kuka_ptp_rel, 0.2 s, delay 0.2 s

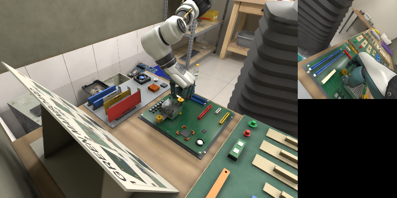R joints -2 47 93 84 -87 -87, 326 -383 40, 1 0 -100, 2 100 0, 17, tips 15 24 125, 15 69 126, 7 43 74, -10 40 66, -21 39 59. Torso joints 440. Base. Camera 848 -298 441, -72 -29 -62, -38 92 1

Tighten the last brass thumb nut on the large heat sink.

PTP_REL {A1 0.05, A2 -0.04, A3 -0.06, A4 -0.04, A5 -0.04, A6 -0.02}
GRIP(16.1)
